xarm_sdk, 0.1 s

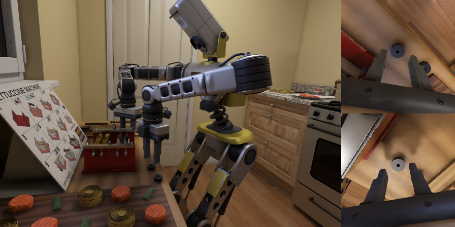R 392 -122 49, 0 0 -100, 52 -85 0, 39. L 411 143 48, -1 0 -100, -21 98 0, 40. Base. Camera 709 703 341, -53 -82 -22, -84 54 5
right.set_servo_cartesian([391.9, -122.5, 48.9, -179.8, 0.1, 31.6])
right.set_gripper_position(302)
left.set_servo_cartesian([410.7, 142.7, 48.3, 179.8, -0.3, -168.1])
left.set_gripper_position(306)
base.move(0.0, 0.0, 0.0)

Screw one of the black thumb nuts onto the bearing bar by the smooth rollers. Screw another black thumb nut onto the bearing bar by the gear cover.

right.set_servo_cartesian([391.9, -122.5, 40.9, -179.8, 0.1, 31.6])
left.set_servo_cartesian([409.7, 142.3, 41.3, 179.9, -0.3, -168.2])
base.move(0.1, 0.0, 0.0)
